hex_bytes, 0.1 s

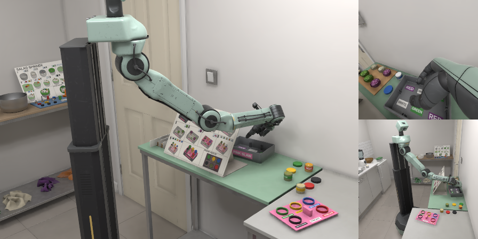R 344 775 1953, -59 74 33, 57 9 82, 27, tips 19 24 149, 20 88 150, 8 52 89, -13 49 79. Base. Camera 891, -1 33 94, 100 4 0

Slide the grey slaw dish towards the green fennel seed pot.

7AC80B860800800800C26800800800800800800800800800800800800800800800
